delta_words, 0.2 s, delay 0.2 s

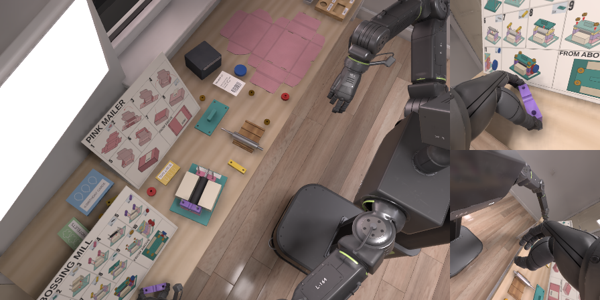R 356 806 484, 1 100 0, -42 1 -91, 22, tips 13 22 105, 20 57 106, 5 57 105, -8 34 56, -18 33 50. L -205 1151 -22, -12 85 51, 97 0 23, 71, tips 13 2 105, 20 -81 105, 5 -81 105, -8 -34 50, -17 -33 45. Base. Camera 1178, 2 92 38, 100 -2 0

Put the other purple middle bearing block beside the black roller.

R right 0 close 1t500501500i500499500m500500500r500500500l500500500 L right 9 up 53 away 45 cw 4 close 15t501478501i499511501m500512499r500499499l500499499 B500500500
